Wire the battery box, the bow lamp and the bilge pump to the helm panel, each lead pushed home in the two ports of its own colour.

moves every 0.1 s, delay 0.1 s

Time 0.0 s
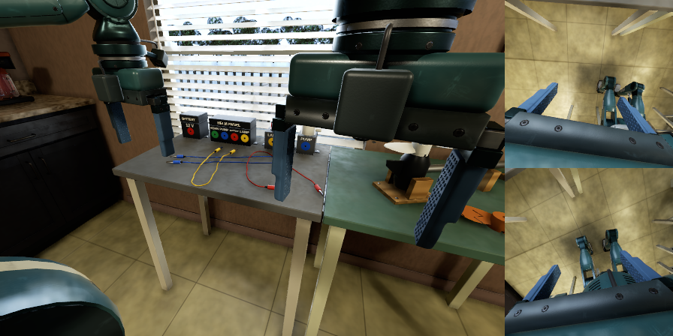C528 R520534288500600500587500451110e583492250 L451540340500600499587499450110e399497288

hold
R500498500 L500498500
R500491500e500491500 L500491500e500491500
R500483500e500482500 L500483500e500482500
R500476500e500477500 L500476500e500477500
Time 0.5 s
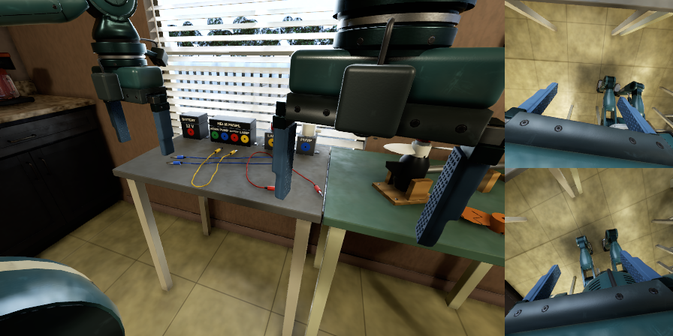C528 R520533288500600500587500451110e583492250 L451539340500600499587499450110e399497288

R500473500e499477500 L500473500e501476499
R500474500e499477500 L500474500e501477499
R500477500e499478500 L500477500e500478500
R500480500e500479500 L500480500e500479500
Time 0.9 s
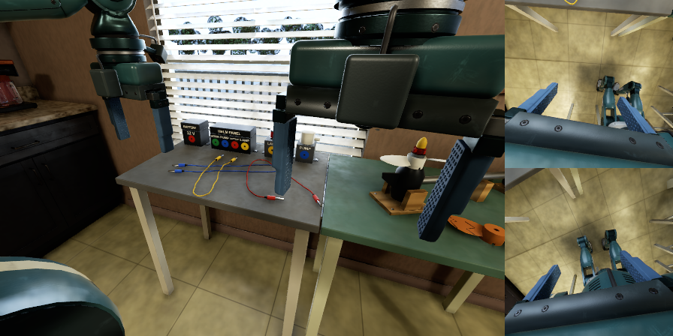C528 R520532288500600500587500451110e583493250 L451538340500600499587499450110e399497288

R500480500e500479500 L500480500e500479500
R500481500e501479500 L500481500e499480500
R500486500e502481501 L500486500e498482501
L500494500
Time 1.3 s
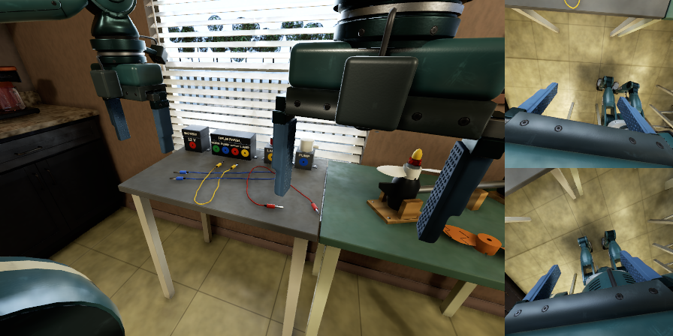C528 R520533288500600500587500451110e583492250 L451539340500600499587499450110e399497288

hold
hold
hold
hold
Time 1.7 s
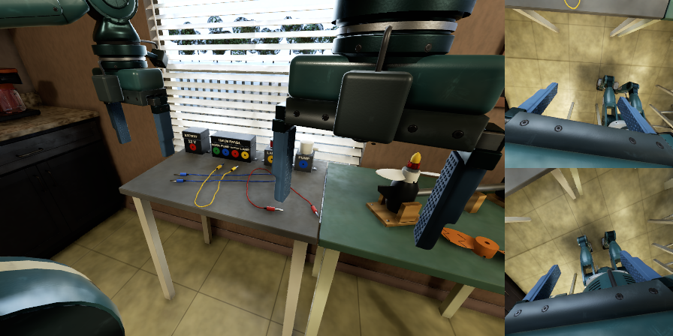C528 R520534288500600500587500451110e583492250 L451540340500600499587499450110e399497288

hold
B502502499
B505506498
B509511496
B513516495
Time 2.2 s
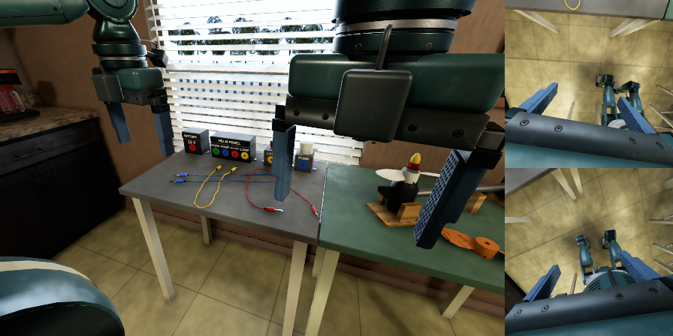C528 R520534288500600500587500451110e583492251 L451539340500600499587500450110e398497289

B516520493
B519523492
B522526490
B525530489
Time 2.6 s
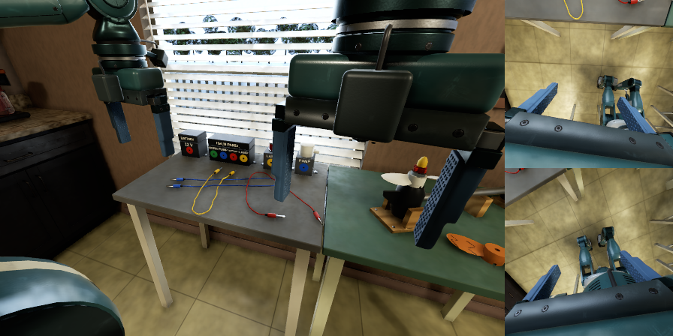C528 R520534288500600500587500451110e583492251 L451540340500600499587499450110e398497290

B527532489
B529535488
B530536487
B531538486
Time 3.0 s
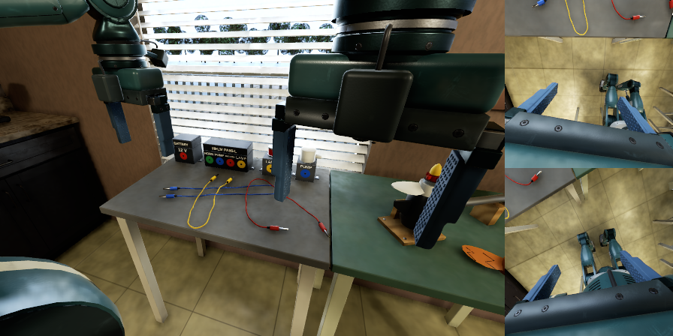C528 R520534288500600500587500451110e582492252 L451540340500600499587499450110e398497291

B532538486
B533538486
B533538486
B532539486
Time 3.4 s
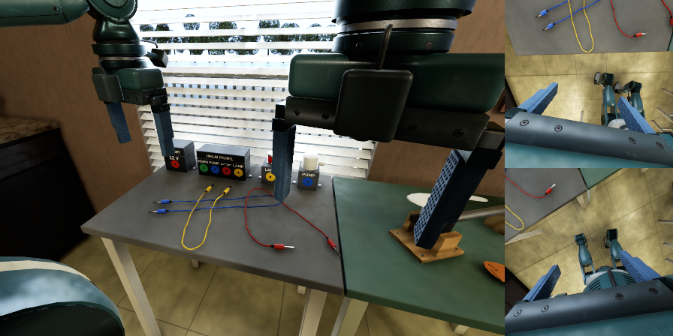C528 R520534288500600500587500451110e583492250 L451540340500600499587499450110e399497288

B530537487
B529535488
B528533488
B526531489
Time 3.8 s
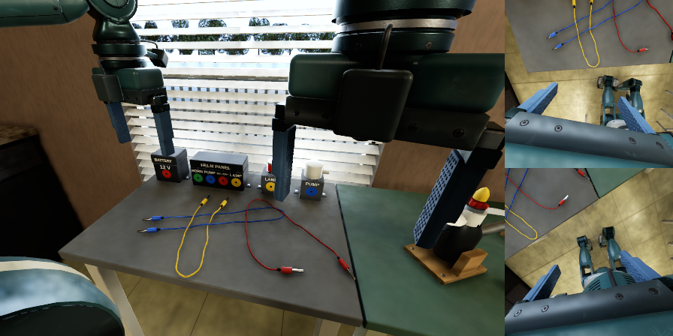C528 R520534288500600500587500451110e583492251 L451540340500600499587499450110e398497290

B523528490
B520525491
B517521493
B514517494
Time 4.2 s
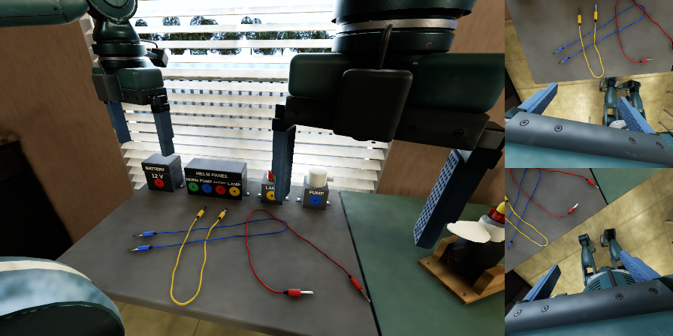C528 R520534288500600500587500451110e583492250 L451540340500600499587499450110e399497288

B511512495
B507508497
B504504499
hold
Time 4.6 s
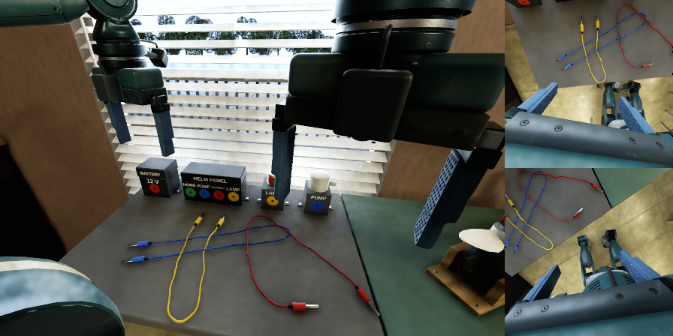C529 R520534288500600500587500451110e583492250 L451540340500600499587499450110e399497287

hold
L502508503500499500460
L505517508500498500460
L508530514500498500460
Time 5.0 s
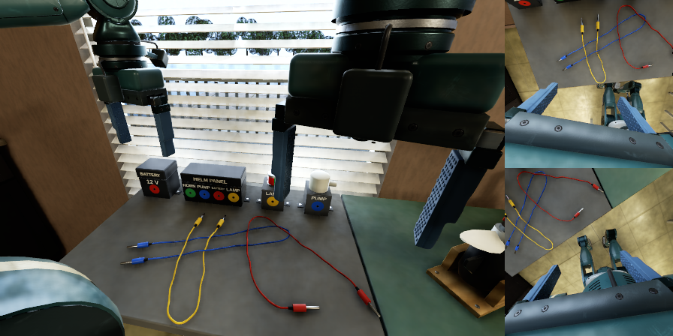C528 R520534288500600500587500451110e583492250 L451542341500600499587499451106e399497289

L511540519501497500460
L513547521502496499460
L513548522503496498460
L513548522503496498460
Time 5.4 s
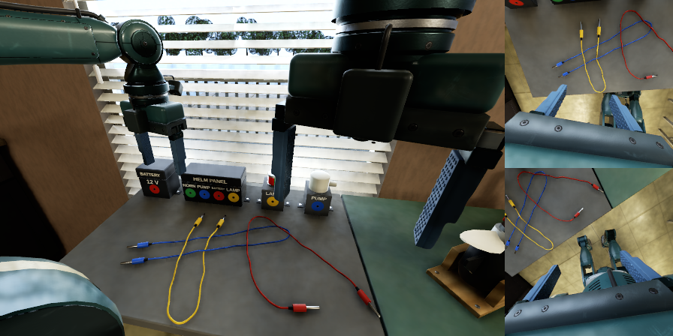C528 R520534288500600500587500451110e583492250 L456559348501600500589500455070e402500297

L514549523504495498467
L514548523505495498500
L514549523506496498500e516506522
L514549523507496497500e518506522
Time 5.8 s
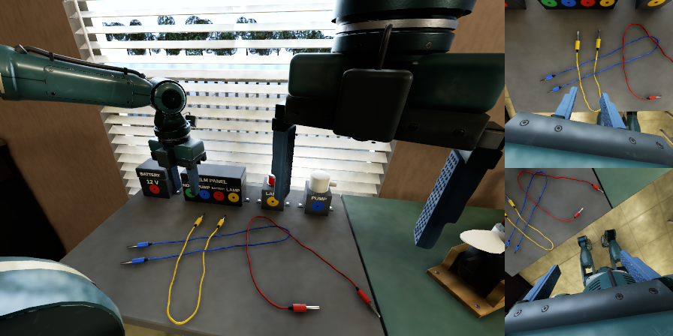C528 R520534288500600500587500451110e583492250 L461577357503600505592500461038e405503305

L514549523508496497500
L515548524508495497500
L515547524509495497500
L515544525511495496500
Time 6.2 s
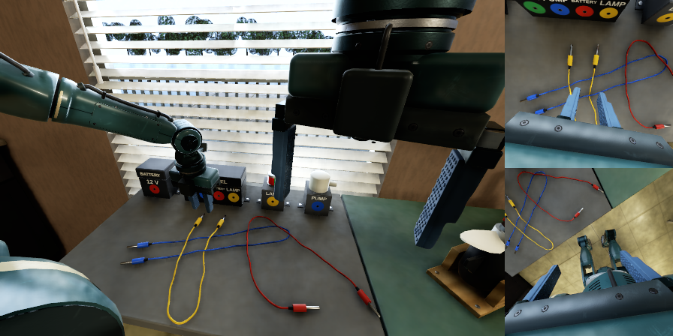C528 R520534288500600500587500451110e583492250 L467600367505599516595500468032e417507317

L515540525512495496500e526513522
L513531521510495497500e519514518
L510521515508496498500e514511512
L506509508e508505506
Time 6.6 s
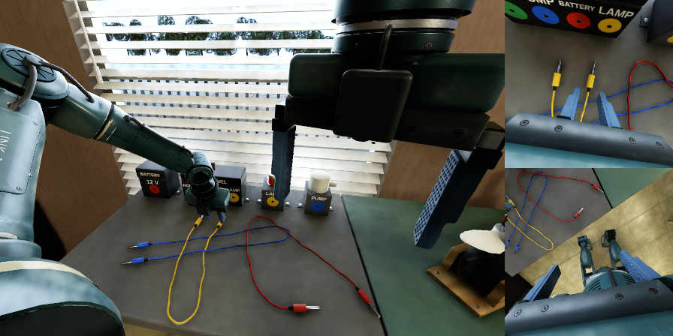C528 R520534288500600500587500451110e583492250 L472616376508595530597500475032e425513325

L503502503502500499500e503502502
hold
L499500500
hold
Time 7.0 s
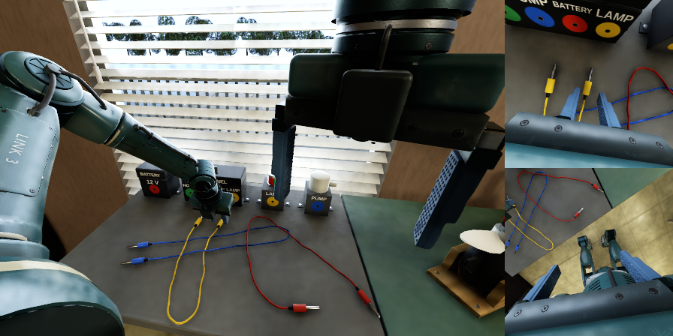C528 R520534288500600500587500451110e583492250 L473617377508594533597500476032e426513325

L499503503500501500500
L499507507500502500500
L499512507500503500500
L499513506
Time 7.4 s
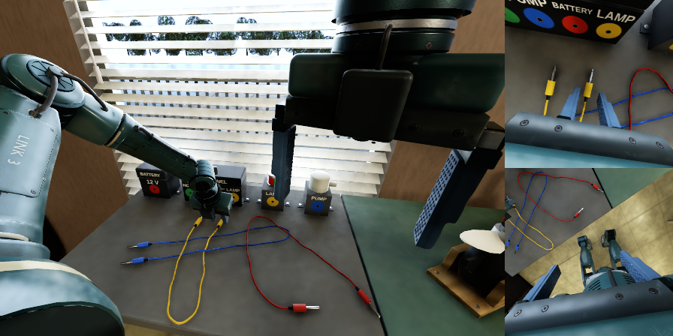C528 R520534288500600500587500451110e583492250 L473618379509594533597500474032e426514326

L499513503500501500500
L500511501
L501507500
hold
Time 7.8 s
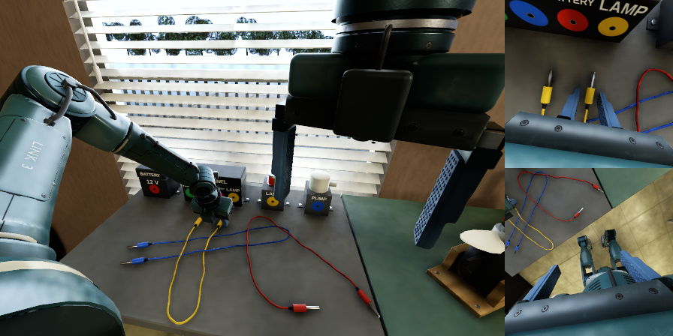C528 R520534288500600500587500451110e583492250 L473624380510594533596500472032e428518328

L500503500500500500468
hold
hold
hold
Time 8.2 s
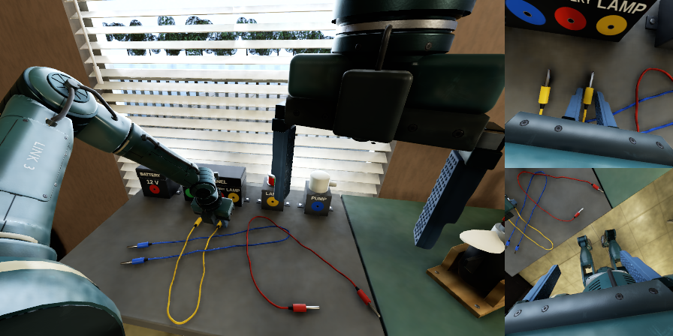C528 R520534288500600500587500451110e583492250 L473624380510594533596500472015e428518328

hold
hold
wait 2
L499494502
L500486503500498501500
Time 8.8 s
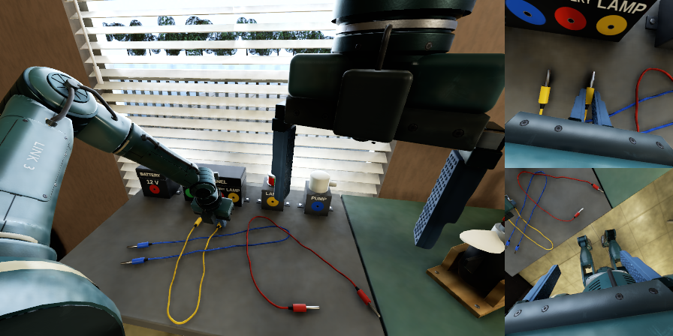C528 R520534288500600500587500451110e583492250 L473623380510594533596500472012e427517328

L504477506500497500500
L507475510500496500500
L510483517500495500500
L513494523500494500500
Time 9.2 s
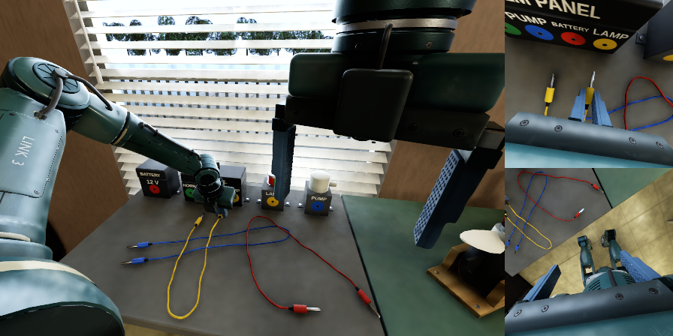C528 R520534288500600500587500451110e583492250 L476614385508594534597500478012e428515327

L513502522500495500500
L511504518501496499500
L506502510
hold
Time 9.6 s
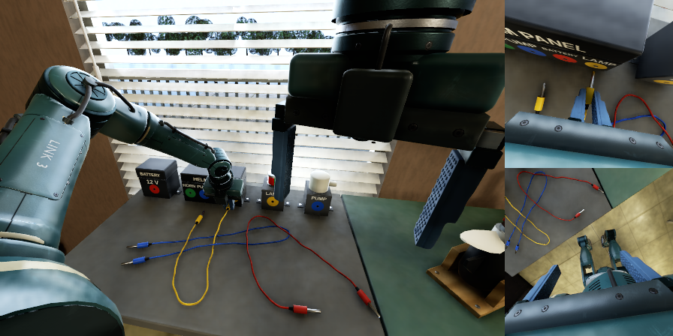C528 R520534288500600500587500451110e583492250 L480615392506594534599500483012e435518330

hold
hold
L500500501
L500500503
L500500505
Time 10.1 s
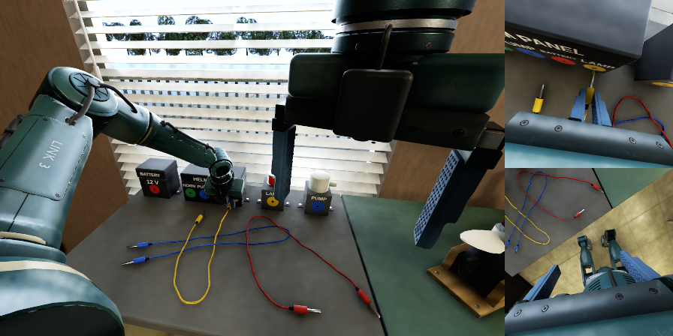C528 R520534288500600500587500451110e583492250 L480615393506594535599500483012e435518330

L500500506
L500500506
L501500505
L501501506
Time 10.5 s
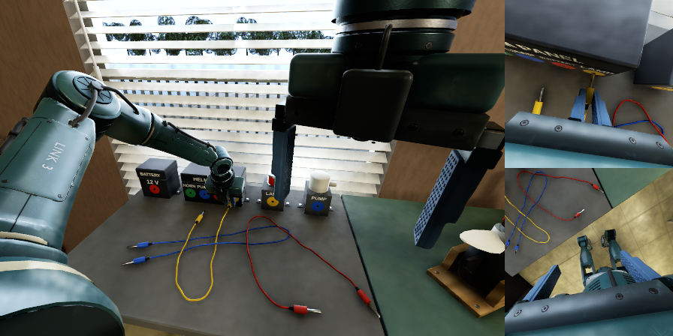C528 R520534288500600500587500451110e583492250 L480615395506594535599500483012e435519331

L501501505
L501501505
L501500505
L501500507
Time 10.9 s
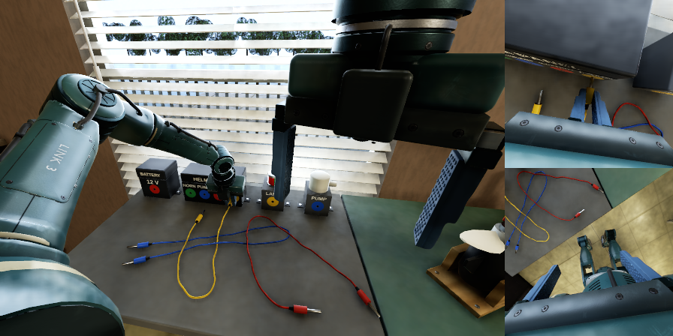C528 R520534288500600500587500451110e583492250 L480615396506594535599500483012e436520332

L501500509
L502500511
L502500513
L502500515
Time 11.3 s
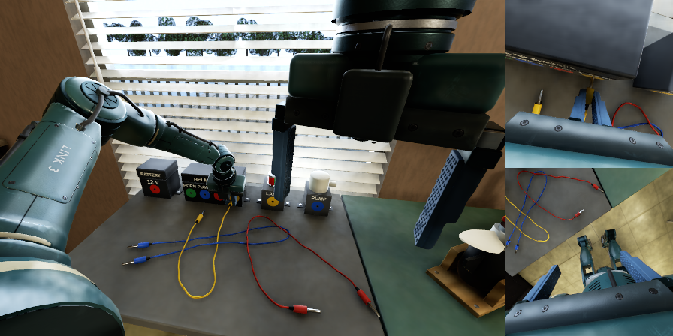C528 R520534288500600500587500451110e583492251 L480615397505594533599500483012e436521333

L503499517503500499500
L503499519504500499500
L504499520
L503498514
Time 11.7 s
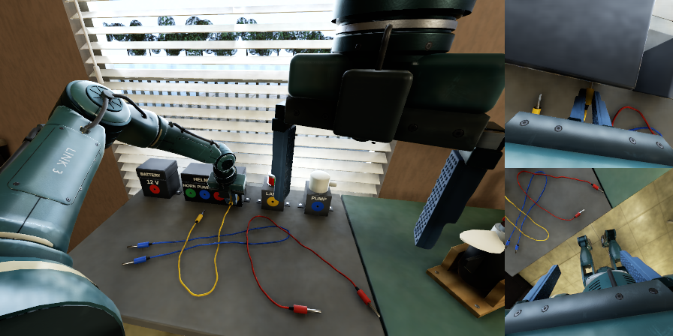C528 R520534288500600500587500451110e583492250 L481616399505594533599500483013e438523333

L503497515
L503497517504500499500
L504497518
L504497517
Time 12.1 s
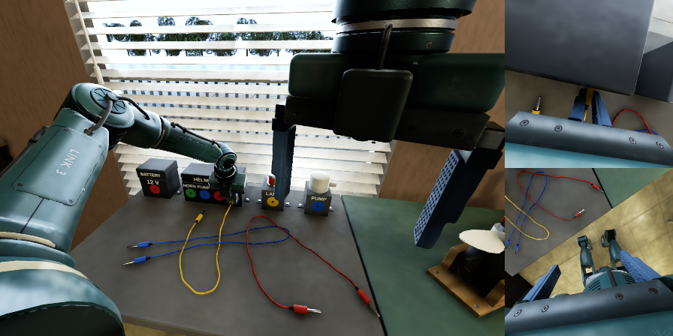C528 R520534288500600500587500451110e583492250 L481616401505594533599501483013e439524334

hold
L503496512
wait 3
L504496514505500498500
L504497515
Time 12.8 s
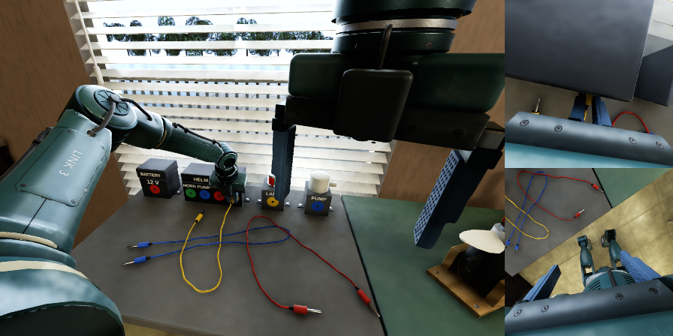C528 R520534288500600500587500451110e583492250 L481616402505594533599501484013e439524334

hold
hold
L502498507503500499500
L500499501501500500500
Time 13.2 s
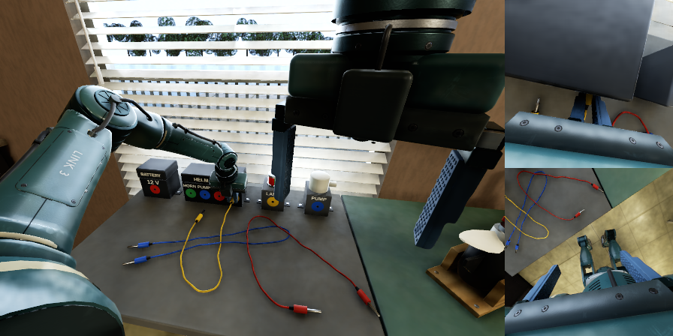C528 R520534288500600500587500451110e583492250 L481616402505594534599500484013e439524334

L500500499500500500500
hold
hold
L501500500500500500519
hold
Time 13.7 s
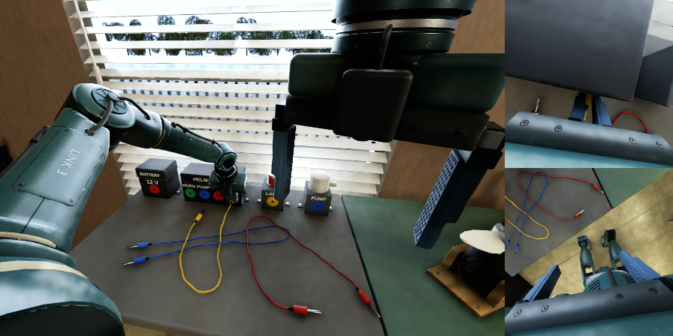C528 R520534288500600500587500451110e583492250 L481616401505594534599501484013e439523333

L500500499
hold
hold
hold
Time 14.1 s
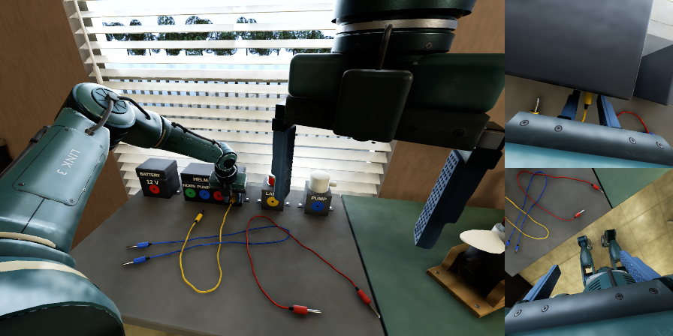C528 R520534288500600500587500451110e583492250 L481616401505594534599501484032e439523333

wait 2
L500496499500501500500
L499489496500503500500
L498480490500506500500
L495473483500509500500
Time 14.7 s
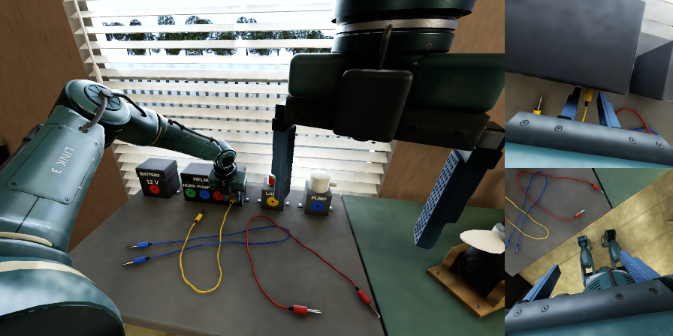C528 R520534288500600500587500451110e583492250 L481613400506594534598501481032e437522332

L492473473500512500500
L489478462500514500500e464481479
L487483455500516500500
L486485453500516501500
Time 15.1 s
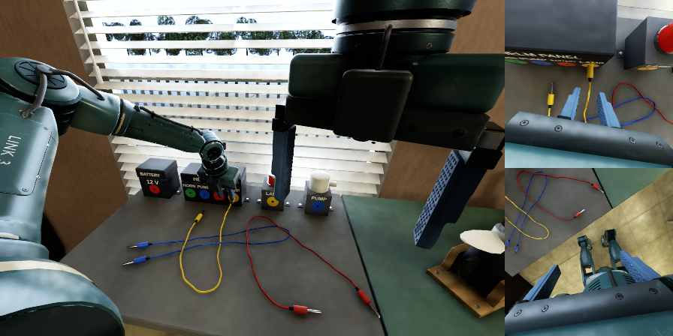C528 R520534288500600500587500451110e583492250 L478602387512594532593500463032e425515326

L485486453499515501500
L485486453499515500500
L486486454499515500500
L486487455499515501500
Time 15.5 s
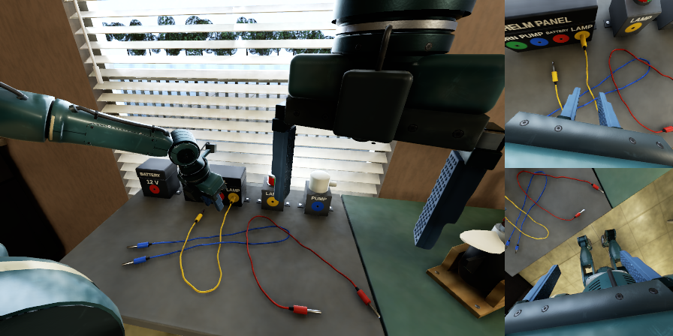C528 R520534288500600500587500451110e583492250 L472595365520594528581500441032e402516311

L489490462499513501500
L492493472500509500500
L495496484500505500500
L497498493
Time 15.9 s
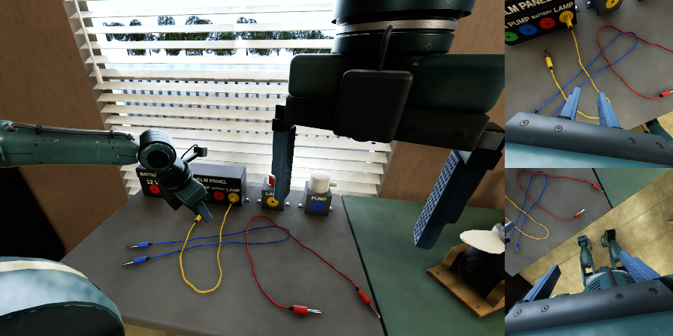C528 R520534288500600500587500451110e583492250 L469591353525594525572500430032e391525303

hold
L500501500499500501500
hold
hold
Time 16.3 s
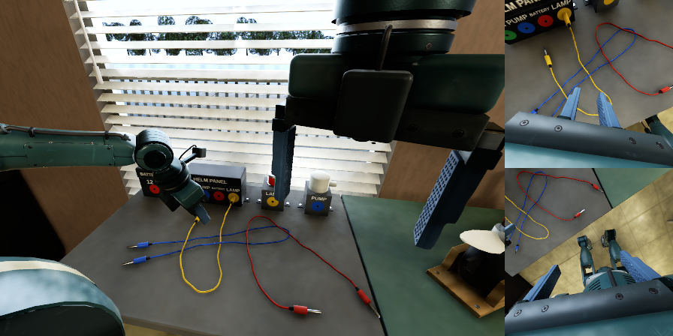C528 R520534288500600500587500451110e583492250 L468592352524594524571500430032e391524303

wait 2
L499501500500500499500
L498502500
L498504499499499498500
L498507498498499497500
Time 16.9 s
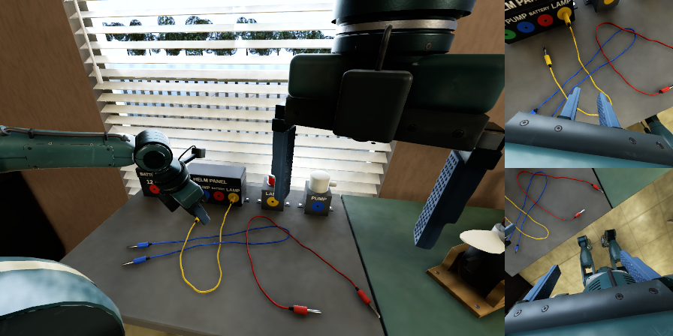C528 R520534288500600500587500451110e583492250 L468592352525594524571499430032e390526302

L499509497498499496500e494517497
L500511496498500496500e493522497
L504513494497501496500e495526500
L509515492496502495500e497528502
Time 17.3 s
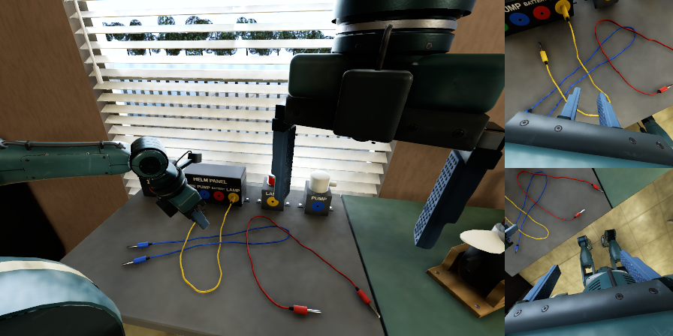C528 R520534288500600500587500451110e583492250 L468596351530593521572493430032e387535301

L514517490496504494500e499532504
L520517488496506494500
L527516486496508494500e505535510
L533515484496510494500e511532514
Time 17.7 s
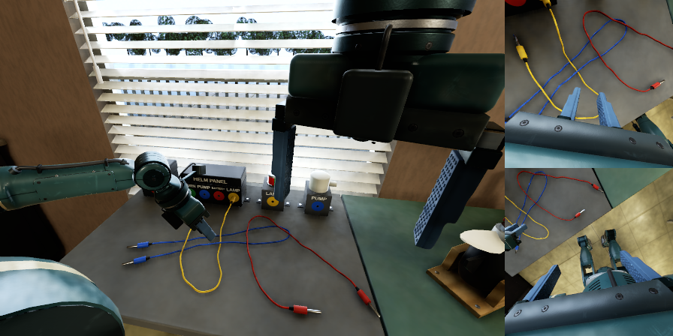C528 R520534288500600500587500451110e583492250 L475603346539591513566483427032e388549304

L539512482498512494500e516530517
L542510479499514495500e522529520
L544508477500516497500e525525523
L544505476501518498500e529519525
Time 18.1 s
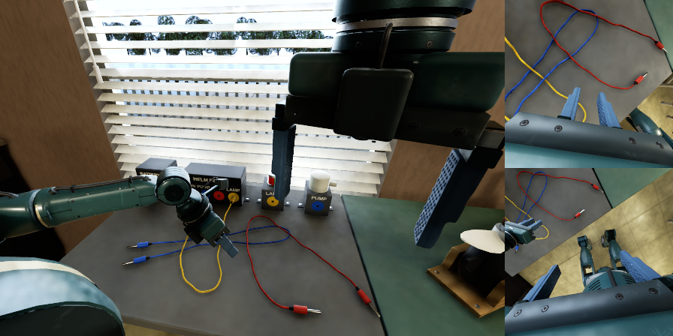C528 R520534288500600500587500451110e583492250 L489607339546588504552477418032e393558309

L543503475502519499500e532512526
L540502474503519500500e533505526
L536501475505519501500e534501525
L531500477506518502500e535497523
